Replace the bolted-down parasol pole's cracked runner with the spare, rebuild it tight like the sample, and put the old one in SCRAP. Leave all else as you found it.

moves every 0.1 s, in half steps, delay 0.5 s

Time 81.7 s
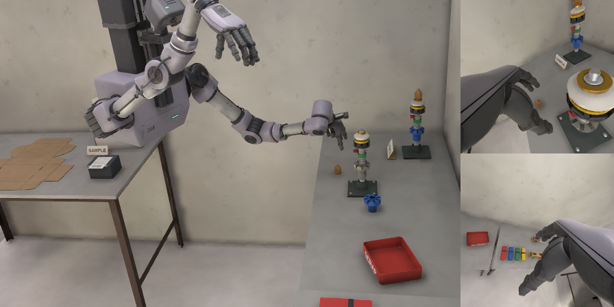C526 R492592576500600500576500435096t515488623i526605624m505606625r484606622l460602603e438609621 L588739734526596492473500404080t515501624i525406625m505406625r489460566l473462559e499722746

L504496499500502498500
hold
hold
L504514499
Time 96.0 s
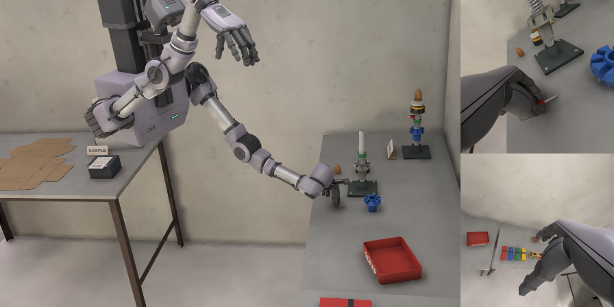C526 R492592576500600500576500435096t515488623i526605624m505606625r484606622l460602603e438609621 L572788696513599497477500403012t515467625i522441625m505441626r488458557l472460552e489722708

Li500498500r500501505l500501505
L501494504500502500500t500502500i500498500m500498500r500501504l500501504
L502478514499504496500t500505500i501495500m500495500
L507462531499506494500t500508500i501492500m500492500
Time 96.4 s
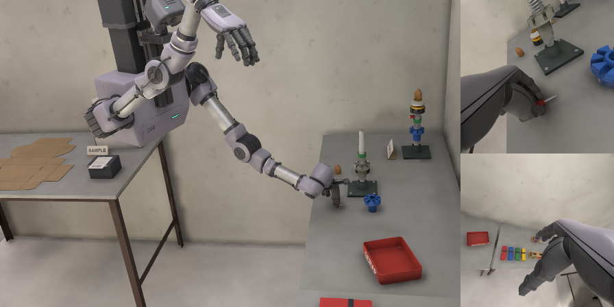C526 R492592576500600500576500435096t515488623i526605624m505606625r484606622l460602603e438609621 L572788696512599497477500403017t515470625i522437625m505437626r488458558l472461552e489722708

L511448551497508492500t500511500i501489500m500490500
L517436564497506490500t500508500
L522430568499504490500
L527426563499502492500
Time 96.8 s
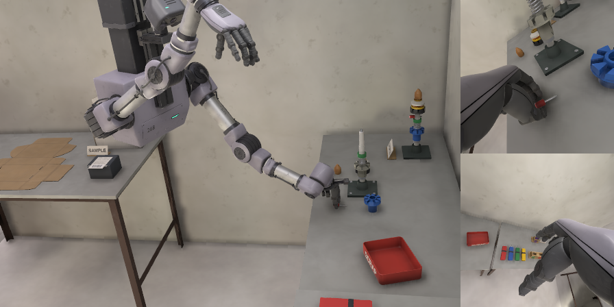C526 R492592576500600500576500435096t515488623i526605624m505606625r484606622l460602603e438609621 L572788696512599497477500403026t515474624i522433625m505432625r489460564l473462558e489722709

L533424558497500492500
L536422553497500490500
L539420545499502490500
L544416536499502490500
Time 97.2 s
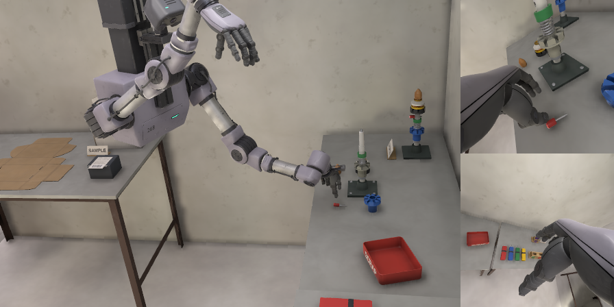C526 R492592576500600500576500435096t515488623i526605624m505606625r484606622l460602603e438609621 L575777705518598495472500404047t515484624i523422625m505422625r489460566l473462559e486729720

L548418527497504490500
L551424519496506488500
L552440509496508488500
L548470497496510488500
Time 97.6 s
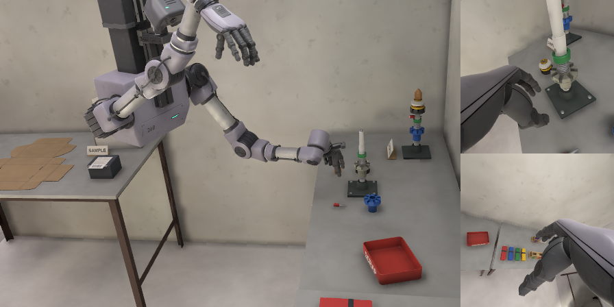C526 R492592576500600500576500435096t515488623i526605624m505606625r484606622l460602603e438609621 L581761718524597492471500404050t515485624i523421625m505421625r489460566l473462559e489729732

L541504492496512488500
L531530489497510492500t500495500i500503500m500503500
L519540491t500494500i500505500m500505500
L515538492t500494500m500505500
